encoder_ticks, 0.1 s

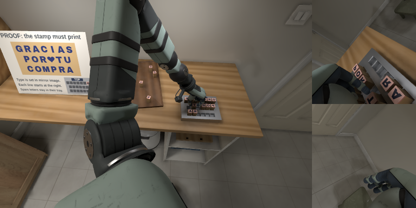R joints 170 65 38 136 82 1 -10, 398 -339 203, 0 0 -100, 94 -35 0, 81, tips 13 -10 103, 18 89 104, 3 90 105, -11 90 102. L joints 150 35 -14 123 -13 -2 -66, 440 284 57, -1 -1 -100, -83 56 0, 12, tips 13 -22 104, 13 -57 105, 6 -36 59, -8 -34 55. Torso joints 718. Base. Head 58 54. Camera 92 62 582, 31 49 -81, 85 -53 0
3978,2792,2482,3595,2977,2061,1929,81,13,-10,103,18,89,104,3,90,105,-11,90,102,3758,2449,1887,3453,1902,2030,1294,12,13,-22,104,13,-57,105,6,-36,59,-8,-34,55,718,0,0,2048,2708,2667

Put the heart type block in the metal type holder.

3978,2793,2482,3596,2978,2061,1929,81,13,-10,103,18,89,104,3,90,105,-11,90,102,3808,2432,1874,3463,1911,1999,1314,12,13,-22,105,12,-57,105,6,-36,61,-8,-34,55,718,0,0,2048,2707,2667
